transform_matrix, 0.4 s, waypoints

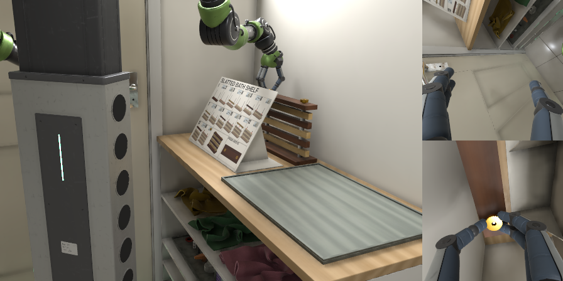R 657 -358 232, 0 1 -100, -59 80 1, 17, tips 0 -17 143, 12 17 145, -12 17 145. L 238 193 119, 75 -13 -64, -63 11 -77, 126, tips 0 75 145, 12 -74 147, -12 -74 147. Base. Camera -930 -583 475, 92 27 -28, 29 -96 2
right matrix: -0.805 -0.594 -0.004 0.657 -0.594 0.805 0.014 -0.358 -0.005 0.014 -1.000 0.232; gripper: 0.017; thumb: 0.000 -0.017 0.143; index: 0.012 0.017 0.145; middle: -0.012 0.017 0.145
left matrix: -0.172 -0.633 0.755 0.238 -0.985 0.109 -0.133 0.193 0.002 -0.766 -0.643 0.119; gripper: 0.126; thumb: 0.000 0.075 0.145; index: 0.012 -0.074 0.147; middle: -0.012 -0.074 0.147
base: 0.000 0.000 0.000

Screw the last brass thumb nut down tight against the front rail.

right matrix: -0.929 0.371 0.004 0.655 0.371 0.929 -0.001 -0.358 -0.005 0.000 -1.000 0.233; gripper: 0.002; thumb: 0.000 0.007 0.132; index: 0.012 -0.004 0.137; middle: -0.012 -0.003 0.136
left matrix: -0.172 -0.633 0.755 0.238 -0.985 0.109 -0.133 0.193 0.002 -0.767 -0.642 0.118
